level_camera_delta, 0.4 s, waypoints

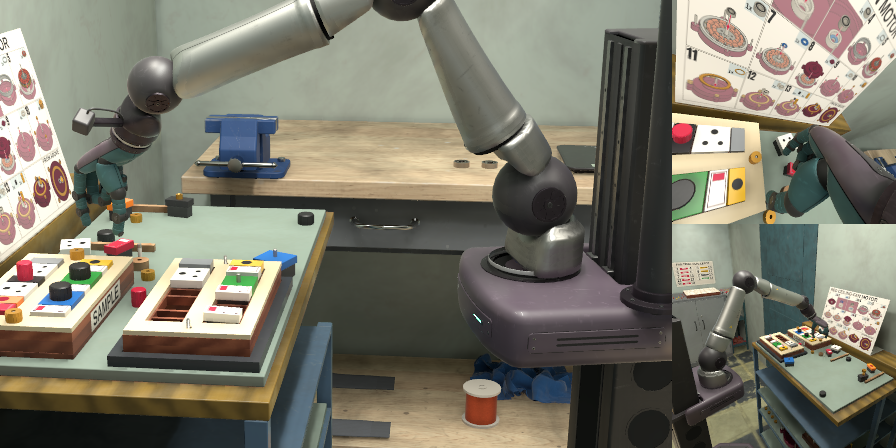R -334 442 1470, 0 100 -1, -77 0 64, 37, tips 15 11 125, 15 83 126, 6 43 74, -10 40 66, -21 39 60. Base. Camera 547, 0 29 96, 100 0 0

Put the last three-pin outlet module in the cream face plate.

R445515571501570499499t501500500i500500500m500500500r500500500l500500500 B500500500
